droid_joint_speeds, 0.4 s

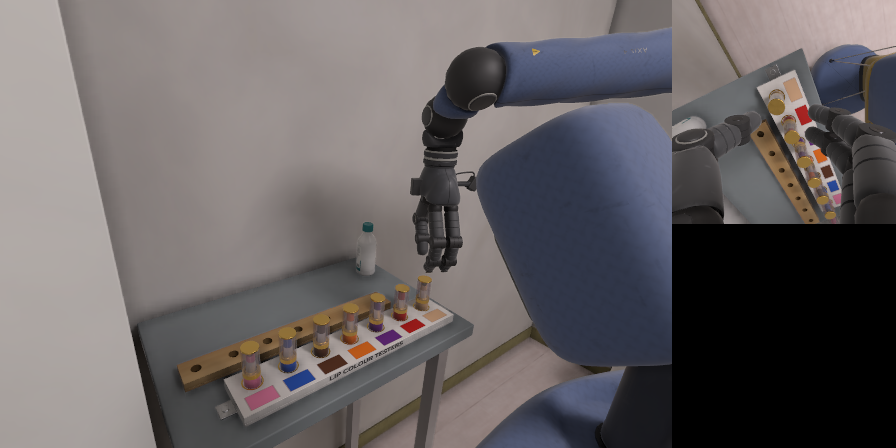R joints 158 39 -120 127 -74 53 8, 500 -188 149, -4 1 -100, -96 29 4, 55, tips 0 -39 177, 15 38 178, -15 38 178. Torso joints 318. Base. Camera -24 258 469, 85 -39 -37, -41 -91 2

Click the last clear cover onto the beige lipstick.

[0.18, -0.07, 0.05, -0.12, -0.15, 0.25, -0.13, 0.64, 0.000, 0.000, 0.000, 0.000, 0.000, 0.000, 0.000, 0.000, 0.000, -0.001, 0.000, 0.000, 0.000]
